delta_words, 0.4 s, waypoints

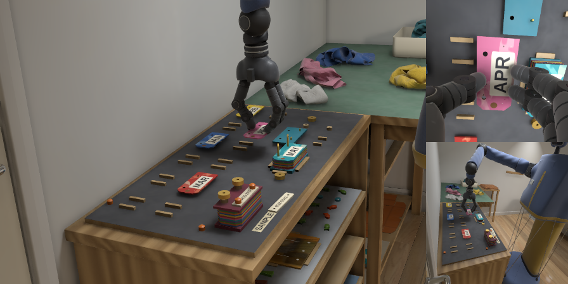R 90 520 1484, 2 100 0, 89 -2 -45, 30, tips 0 -26 177, 15 27 178, -15 26 179. Base. Camera 617, -2 36 93, 100 6 0

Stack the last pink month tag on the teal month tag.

R right 58 up 8 near 69 tipaway 0 close 15t500511497i500493498m500490497 B500500500
